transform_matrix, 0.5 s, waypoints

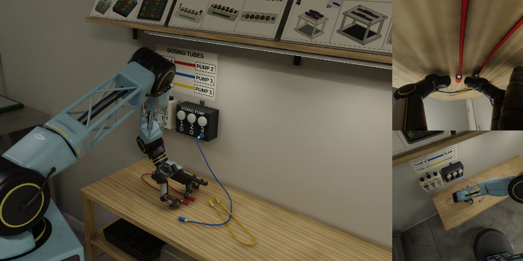R 709 267 834, 23 -58 -78, 97 23 11, 27, tips 0 -26 158, 30 122 159, 0 24 160, -30 122 159. Base. Camera -17 -726 1632, 57 73 -37, 80 -60 5
matrix: -0.117 0.967 0.226 0.709 0.783 0.230 -0.578 0.267 -0.610 0.110 -0.784 0.834; gripper: 0.027; thumb: 0.000 -0.026 0.158; index: 0.030 0.122 0.159; middle: 0.000 0.024 0.160; ring: -0.030 0.122 0.159
base: 0.000 0.000 0.000

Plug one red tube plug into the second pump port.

matrix: -0.116 0.967 0.227 0.709 0.784 0.230 -0.577 0.268 -0.610 0.111 -0.784 0.829; index: 0.030 0.125 0.157; ring: -0.030 0.126 0.156
